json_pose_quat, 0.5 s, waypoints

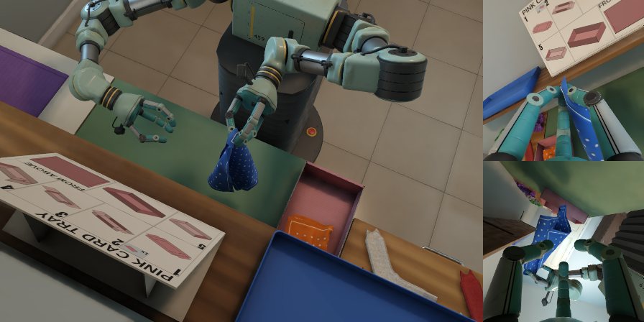R 496 -137 197, -2 95 -30, -100 -2 1, 40, tips 0 -27 147, 24 14 147, -24 14 147. L 517 79 385, 100 -1 -7, -1 -100 0, 0, tips 0 6 148, 3 -7 148, -7 -4 148. Base. Camera 877 241 1191, -36 -15 -92, -44 90 3
{"right": {"position": [0.496, -0.137, 0.197], "rotation": [0.411, -0.575, 0.566, 0.423], "gripper": 0.040, "thumb": [0.000, -0.027, 0.147], "index": [0.024, 0.014, 0.147], "middle": [-0.024, 0.014, 0.147]}, "left": {"position": [0.517, 0.079, 0.385], "rotation": [0.002, 0.731, -0.002, 0.683], "gripper": 0.000, "thumb": [0.000, 0.006, 0.148], "index": [0.003, -0.007, 0.148], "middle": [-0.007, -0.004, 0.148]}, "base": [0.000, 0.000, 0.000]}

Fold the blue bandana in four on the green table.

{"right": {"position": [0.490, -0.110, 0.202], "rotation": [0.413, -0.575, 0.564, 0.425], "gripper": 0.034, "thumb": [0.000, -0.025, 0.147], "index": [0.022, 0.013, 0.147], "middle": [-0.022, 0.013, 0.147]}, "left": {"position": [0.517, 0.081, 0.385], "rotation": [0.082, 0.727, -0.088, 0.676], "gripper": 0.041, "thumb": [0.000, -0.024, 0.128], "index": [-0.029, 0.016, 0.117], "middle": [0.025, 0.015, 0.119]}}
